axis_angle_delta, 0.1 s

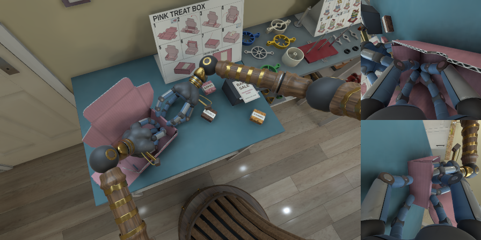R 629 -129 47, -6 93 -37, 67 31 67, 68, tips 0 -42 179, 47 5 180, 5 46 180, -40 1 178. L 625 -66 23, 7 -72 -69, -74 43 -52, 12, tips 0 13 176, 19 0 179, 0 -19 179, -14 -2 176. Base. Camera 388 53 763, 26 -28 -93, -71 -71 2

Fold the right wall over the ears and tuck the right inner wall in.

right position: 0.0 0.0 -0.6; rotation: -0.98 0.18 0.09 1.0; gripper: 5.3; index: -0.8 -0.7 -0.2; middle: -0.7 -0.7 -0.2; ring: -0.1 -0.1 0.1
left position: -0.1 -0.2 -0.7; rotation: 0.57 0.81 -0.12 0.4; gripper: 2.5; thumb: 0.0 1.4 0.7; index: 0.2 0.0 0.1; middle: 0.0 0.1 0.0; ring: -1.4 0.6 0.6
base: 0.0 0.0 0.0
